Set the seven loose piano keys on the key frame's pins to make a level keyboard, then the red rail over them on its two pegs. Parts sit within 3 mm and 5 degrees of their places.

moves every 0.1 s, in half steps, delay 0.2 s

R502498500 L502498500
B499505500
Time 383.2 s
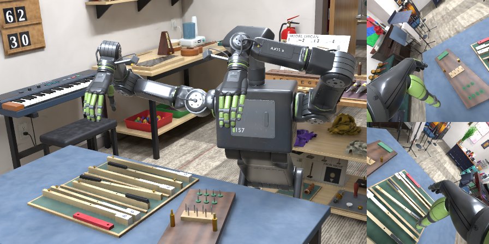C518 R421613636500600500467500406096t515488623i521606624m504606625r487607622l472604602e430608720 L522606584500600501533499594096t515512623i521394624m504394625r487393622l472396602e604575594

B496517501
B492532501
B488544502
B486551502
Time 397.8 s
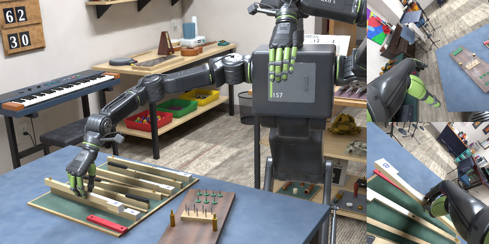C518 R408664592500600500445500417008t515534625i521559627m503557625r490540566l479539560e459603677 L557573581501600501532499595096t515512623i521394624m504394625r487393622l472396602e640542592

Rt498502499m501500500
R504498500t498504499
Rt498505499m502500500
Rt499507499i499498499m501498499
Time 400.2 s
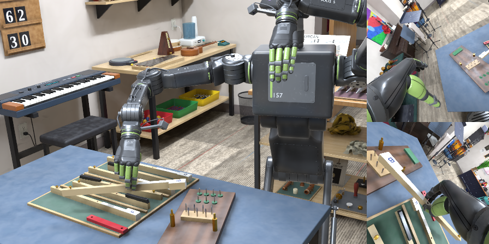C518 R449656583490599495508496400008t514537625i520561627m504558626r490540566l479539560e458599684 L557573581501600501532499595096t515512623i521394624m504394625r487393622l472396602e639542592

R557498490500444498500
R553496490500442500500
R553496492500442500500
R551496492500444500500
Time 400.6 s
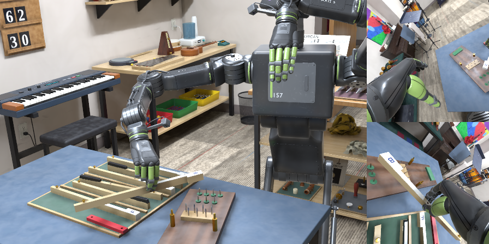C518 R462656580493599492547496412008t514537625i520561627m504558626r490540566l479539560e459601679 L557573581501600501532499595096t515512623i521394624m504394625r487393622l472396602e639542592

R547496492500446500500
R543498493500448500500
R539498493500452500500e516502449
R535498495500458500500
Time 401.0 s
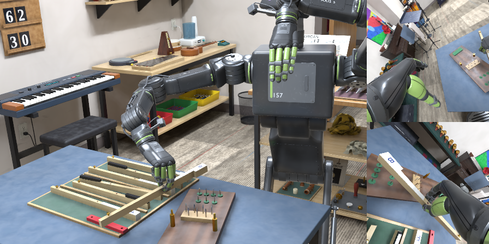C518 R473656578498599489582496443008t514537625i520561627m504558626r490540566l479539560e462604667 L557573581501600501532499595096t515512623i521394624m504394625r487393622l472396602e639542592

R528496496500464500500
R522496498500470500500
R520496498500478500500
R528500496500486500500
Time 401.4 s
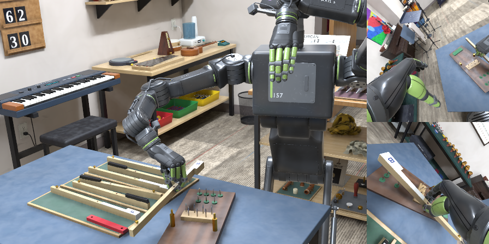C518 R480656577501599489595496471008t514537625i520561627m504558626r490540566l479539560e465605658 L557573581501600501532499595096t515512623i521394624m504394625r487393622l472396602e639542592

R537504495
R530512496
R518518499
R508512501
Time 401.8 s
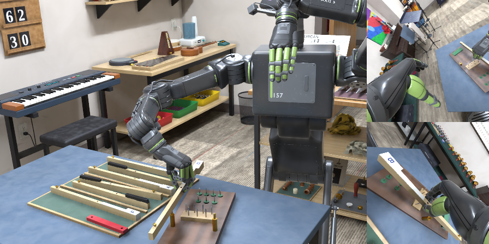C518 R485657576502599489598495479008t514537625i520561627m504558626r490540566l479539560e466605656 L557573581501600501532499595096t515512623i521394624m504394625r487393622l472396602e639542592

R504502500
hold
hold
hold
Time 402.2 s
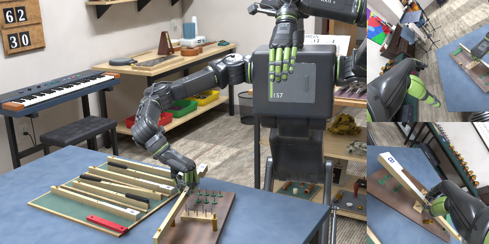C518 R487660575502599489598496479008t514537625i520561627m504558626r490540566l479539560e466607656 L557573581501600501532499595096t515512623i521394624m504394625r487393622l472396602e639542592

hold
hold
R502488502
R502480502500498502500
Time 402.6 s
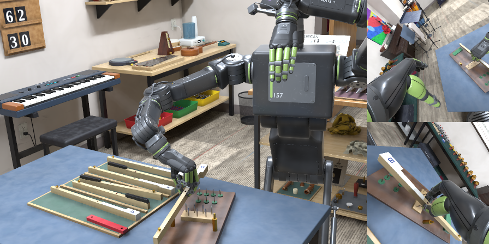C518 R487660575502599489598495479008t514537625i520561627m504558626r490540566l479539560e466607656 L557573581501600501532499595096t515512623i521394624m504394625r487393622l472396602e639542592

R502484502496496502500
R502494500494494502500
R502498502492494501500
R502498502492494501500
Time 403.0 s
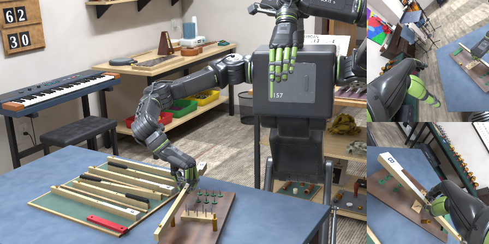C518 R487657575502599488598496481008t514537625i520561627m504558626r490540566l479539560e466606656 L557573581501600501532499595096t515512623i521394624m504394625r487393622l472396602e639542592

R502498502492494501500
R502498502492492501500
R502508502494496502500
R502518502e500502500
